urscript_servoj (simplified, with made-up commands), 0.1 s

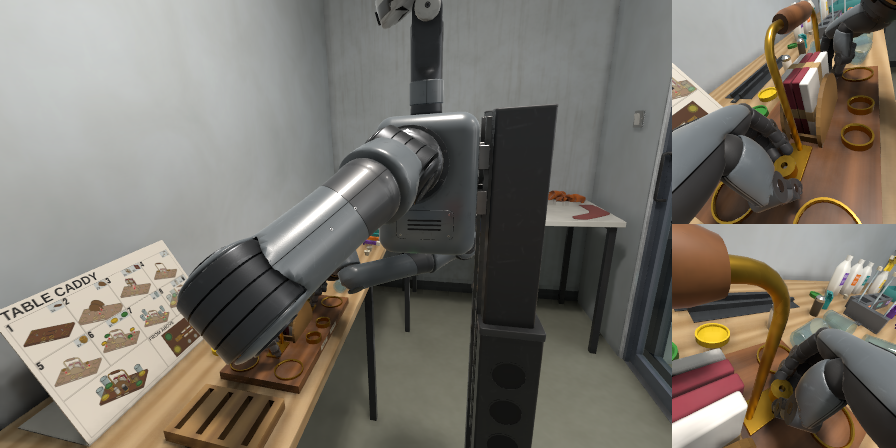R joints -23 12 -44 114 -50 -78 107, 395 -132 49, 32 13 -94, 54 -84 7, 17, tips 13 31 122, 25 65 125, 6 64 125, -14 42 57. L joints 33 71 -77 122 61 -18 17, 399 99 49, -22 -28 -93, -67 74 -7, 31, tips 17 -24 123, 26 -71 125, 6 -72 124, -13 -40 61. Torso joints 738. Base. Camera 15 722 545, 30 -91 -27, -95 -29 -6
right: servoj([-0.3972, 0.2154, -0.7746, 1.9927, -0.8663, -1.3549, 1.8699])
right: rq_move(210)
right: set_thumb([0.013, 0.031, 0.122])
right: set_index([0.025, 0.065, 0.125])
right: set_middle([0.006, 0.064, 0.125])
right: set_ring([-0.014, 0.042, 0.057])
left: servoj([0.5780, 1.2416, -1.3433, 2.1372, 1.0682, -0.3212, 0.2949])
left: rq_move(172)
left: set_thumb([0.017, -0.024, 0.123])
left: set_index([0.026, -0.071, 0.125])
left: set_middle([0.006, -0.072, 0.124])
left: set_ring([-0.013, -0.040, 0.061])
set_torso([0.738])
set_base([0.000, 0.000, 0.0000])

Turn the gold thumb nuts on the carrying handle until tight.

right: servoj([-0.3956, 0.2089, -0.7738, 1.9853, -0.8720, -1.3600, 1.8809])
right: rq_move(251)
right: set_thumb([0.029, 0.065, 0.106])
right: set_index([0.023, 0.045, 0.117])
right: set_middle([0.006, 0.045, 0.115])
right: set_ring([-0.013, 0.042, 0.056])
left: servoj([0.5788, 1.2413, -1.3434, 2.1372, 1.0692, -0.3213, 0.2947])
left: rq_move(171)
left: set_thumb([0.016, -0.023, 0.123])
left: set_index([0.026, -0.071, 0.124])
left: set_middle([0.006, -0.071, 0.124])
left: set_ring([-0.013, -0.040, 0.066])
